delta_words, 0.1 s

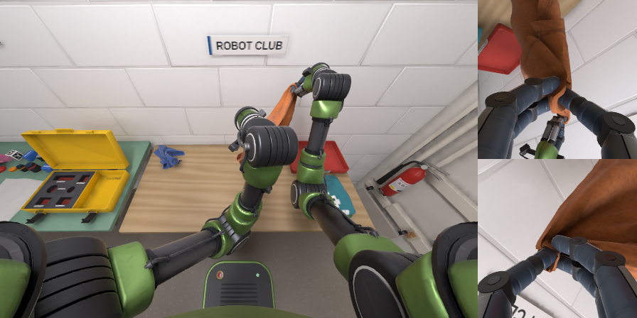R 238 339 635, -21 68 71, -43 59 -69, 0, tips 0 -9 145, 12 3 147, -12 4 147. L 59 339 388, 23 69 68, -68 -38 63, 0, tips 0 7 145, 12 -5 147, -12 -9 146. Base. Head 0 52. Camera 856, 0 79 61, 100 0 0

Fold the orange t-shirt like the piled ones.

R left 14 away 18 tipaway 1 ccw 3 tipright 1t500518491i500485493m500486493 L right 44 near 18 tipaway 1 ccw 2 tipright 5t500483491i500514493m500512495 B500500500 E500500
